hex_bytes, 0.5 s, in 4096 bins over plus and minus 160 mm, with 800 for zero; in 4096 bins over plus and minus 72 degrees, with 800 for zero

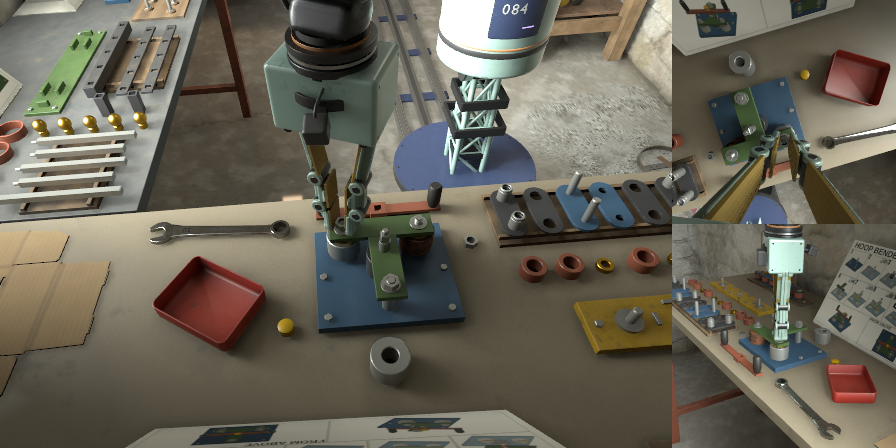R -14 465 419, 0 100 0, -93 0 37, 18. Camera 562, -4 76 65, 100 5 0

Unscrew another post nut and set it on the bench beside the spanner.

8008008008007FE321FFB
